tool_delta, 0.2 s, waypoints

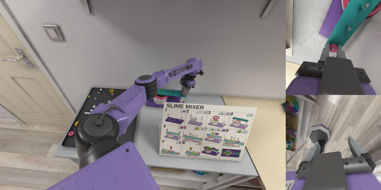R 452 407 -242, 0 100 0, 53 0 -85, 94. L 281 595 598, 0 100 0, -19 0 98, 27. Base. Head 58 46. Camera 711, 0 72 69, 100 0 0

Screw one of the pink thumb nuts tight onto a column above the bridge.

R500499501 L500500500500500511490 E499500
